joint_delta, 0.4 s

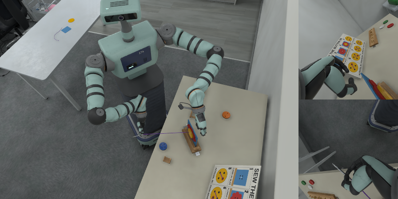R joints 85 39 -110 124 72 -120 4, 432 -177 111, 90 -44 -9, -8 4 -100, 0, tips 15 32 90, 16 44 92, 5 37 53. L joints 80 49 -69 95 66 -74 84, 610 102 223, 17 -3 -98, -97 16 -17, 10, tips 15 -24 91, 15 -55 92, 5 -37 62. Torso joints 280. Base. Camera 878 -208 1149, -52 15 -84, 45 89 -12

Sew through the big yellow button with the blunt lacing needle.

R490544476544471494514500t501505497i501495497m500500500 L500500500500500499500499t500500500i500500500m500500499 B500500500
